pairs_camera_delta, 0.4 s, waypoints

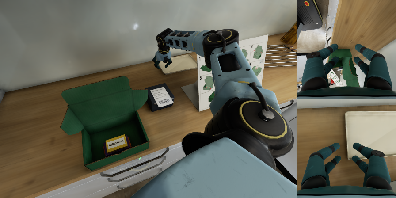R 84 -220 843, 1 32 95, 96 -26 8, 30, tips 19 -23 131, 19 23 131, -19 23 131, -19 -23 131. L -411 228 328, 21 17 96, -66 -71 26, 39, tips 18 28 131, 19 -27 131, -19 -27 131, -19 27 131. Base. Head -44 50. Camera 568, 0 -64 -77

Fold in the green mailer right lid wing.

R: position x=-23 y=+15 z=-84 rotation rx=-5.5 ry=+0.0 rz=+7.6 grip=+14 thumb thumb_x=+0 thumb_y=-8 thumb_z=+0 index index_x=+0 index_y=+9 index_z=+0 middle middle_x=+0 middle_y=+8 middle_z=+0 ring ring_x=+0 ring_y=-9 ring_z=+0 | L: rotation rx=+0.1 ry=+0.0 rz=+0.0 grip=+1 thumb thumb_x=+0 thumb_y=-1 thumb_z=-1 index index_x=+0 index_y=+0 index_z=+0 middle middle_x=+0 middle_y=+0 middle_z=+0 ring ring_x=+0 ring_y=+0 ring_z=+0 | base forward=+0 left=+0 turn_left=+0.0 | head pan=+0.1 tilt=+0.0
